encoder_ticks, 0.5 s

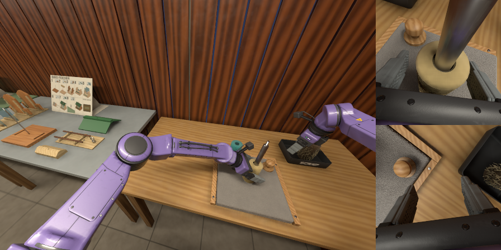R joints 124 57 52 74 83 89 -59, 607 -445 186, 22 3 -97, 66 -74 13, 73. L joints 99 -5 62 71 -15 -18 126, 510 -261 106, 9 -84 -54, -99 -11 0, 94. Torso joints 615. Base. Camera 136 6 625, 79 11 -61, 13 -99 0
3463,2700,2639,2884,2991,3057,1380,73,3177,1997,2753,2859,1882,1846,3484,94,615,0,0,2048

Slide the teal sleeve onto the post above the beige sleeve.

3417,2593,2616,2892,3012,3137,1254,73,3225,2054,2750,2939,1889,1852,3491,94,615,0,0,2048
